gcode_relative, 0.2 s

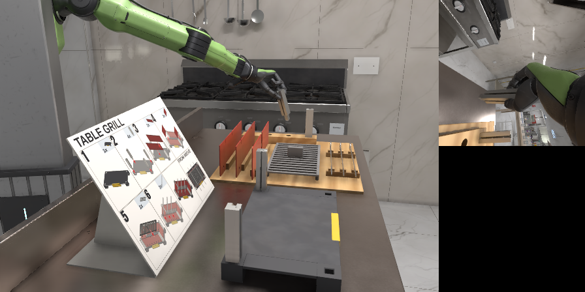R 333 -826 1052, -28 -65 -71, 73 -62 28, 20, tips 15 28 125, 24 64 126, 6 64 125, -10 42 56. Base. Camera -1161 -451 1318, 95 -8 -30, -9 -100 -2

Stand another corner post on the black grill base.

G91 G1 X0.1 Y-9.0 Z1.4 A0.2 B1.4 C12.0 S5.4
